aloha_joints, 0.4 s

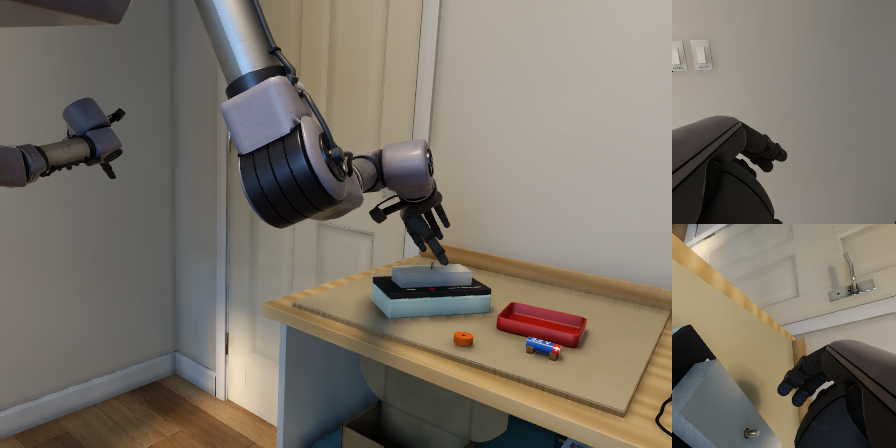R joints -10 27 103 16 -42 -31, 479 -447 920, 32 -45 -83, 86 51 6, 75, tips 15 2 124, 25 92 125, 5 92 125, -15 92 122, -37 91 108. L joints 1 3 98 -48 -64 103, 517 407 1005, 61 14 -78, -8 -97 -24, 96, tips 15 12 123, 26 -105 124, 5 -106 125, -16 -106 122, -40 -102 103. Torso joints 655. Base. Camera -479 -624 1151, 91 36 -20, 37 -93 5
[0.018, 0.059, 1.714, -0.841, -1.109, 1.789, 1.00, 0.015, 0.012, 0.123, 0.026, -0.105, 0.124, 0.005, -0.106, 0.125, -0.016, -0.106, 0.122, -0.040, -0.102, 0.103, -0.172, 0.478, 1.793, 0.276, -0.727, -0.536, 0.78, 0.015, 0.002, 0.124, 0.025, 0.092, 0.125, 0.005, 0.092, 0.125, -0.015, 0.092, 0.122, -0.037, 0.091, 0.108, 0.655, 0.000, 0.000, 0.000]

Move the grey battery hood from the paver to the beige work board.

[0.018, 0.059, 1.715, -0.841, -1.109, 1.789, 1.00, 0.015, 0.012, 0.123, 0.026, -0.105, 0.124, 0.005, -0.106, 0.125, -0.016, -0.106, 0.122, -0.040, -0.102, 0.103, -0.168, 0.476, 1.791, 0.276, -0.728, -0.539, 0.73, 0.015, -0.012, 0.123, 0.026, 0.105, 0.125, 0.005, 0.043, 0.079, -0.011, 0.040, 0.074, -0.027, 0.037, 0.079, 0.655, 0.000, 0.000, 0.000]
